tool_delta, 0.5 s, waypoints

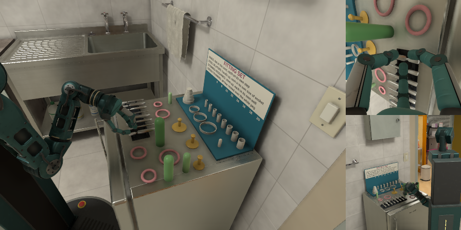R -158 508 573, 58 81 -4, -78 57 24, 20, tips 0 -19 152, 16 9 152, -16 9 152. Base. Camera 588, 1 61 79, 100 -2 0

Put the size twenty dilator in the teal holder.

R352624455521472455499t500500500i500501500m500501500 B500500500
